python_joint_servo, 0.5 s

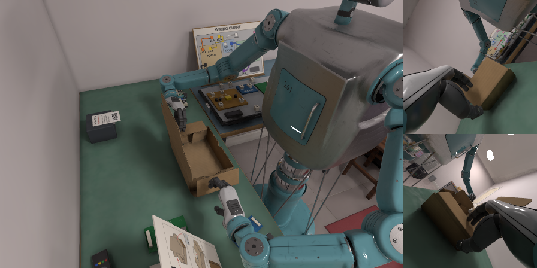R joints 24 35 -7 67 108 -90 -108, 444 -266 70, 20 57 -80, -9 82 57, 52, tips 15 13 125, 21 80 126, 4 80 125. L joints 43 41 -56 75 140 -61 -114, 456 115 100, 13 -68 -73, 17 74 -65, 52, tips 15 -13 124, 21 -80 125, 4 -81 125. Torso joints 330. Base. Camera 662 467 728, -29 -68 -67, -92 39 1
right.servo_j([0.410, 0.603, -0.114, 1.163, 1.883, -1.570, -1.894])
right.gripper.move(0.052)
right.move_thumb(0.015, 0.013, 0.125)
right.move_index(0.021, 0.080, 0.126)
right.move_middle(0.004, 0.080, 0.125)
left.servo_j([0.745, 0.718, -0.976, 1.314, 2.451, -1.071, -1.982])
left.gripper.move(0.052)
left.move_thumb(0.015, -0.013, 0.124)
left.move_index(0.021, -0.080, 0.125)
left.move_middle(0.004, -0.081, 0.125)
torso.move(0.330)
base.move(0.000, 0.000, 0.000)

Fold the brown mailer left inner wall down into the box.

right.servo_j([0.412, 0.600, -0.123, 1.153, 1.866, -1.563, -1.902])
right.gripper.move(0.037)
right.move_index(0.021, 0.068, 0.124)
right.move_middle(0.004, 0.080, 0.126)
left.servo_j([0.806, 0.632, -1.097, 1.427, 2.331, -0.837, -1.835])
base.move(0.000, 0.000, 0.001)
